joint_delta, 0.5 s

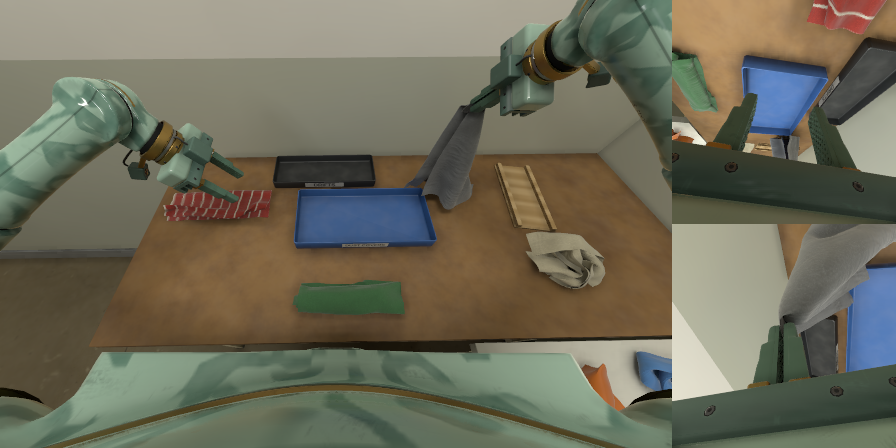R joints 72 52 -43 108 97 -109 -16, 574 -280 297, 56 12 -82, -82 -3 -57, 3. L joints 55 58 -44 112 120 -95 -19, 463 218 185, 10 -52 -85, 99 1 11, 53. Torso joints 324. Base. Head 0 58. Camera 141 0 545, 53 0 -85, 0 -100 0

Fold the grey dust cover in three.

R559494512613482498596501 L463498543456593543413503 B500500500 E500500
